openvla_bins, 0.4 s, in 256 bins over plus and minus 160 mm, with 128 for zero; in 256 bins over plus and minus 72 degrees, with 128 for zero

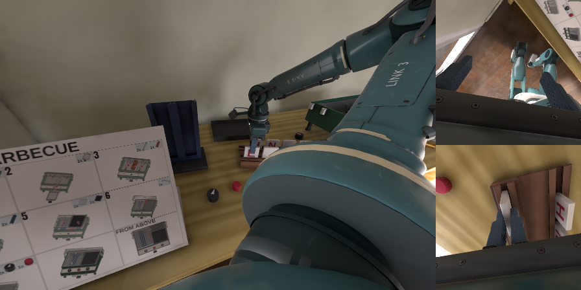R 134 14 569, 0 82 58, 7 -58 81, 8. L -399 142 -55, -1 81 58, 64 -45 62, 110. Base. Head -50 36. Camera 1193, 0 -81 -59

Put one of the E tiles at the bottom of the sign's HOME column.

128 111 115 128 128 128 0 128 128 128 128 128 128 255 128 128 128 128 128
